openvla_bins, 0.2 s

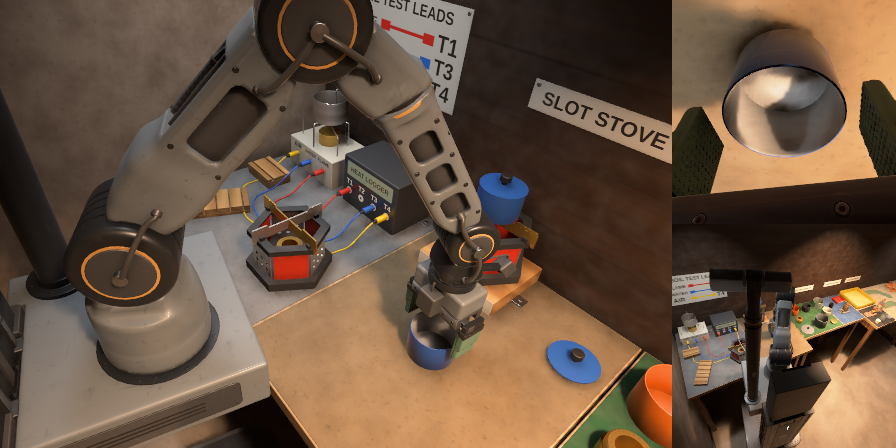R 162 158 713, -5 79 61, 55 54 -64, 94. Base. Camera 1485, 4 -79 -62

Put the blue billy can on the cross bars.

129 139 137 128 128 128 255 128 128 128
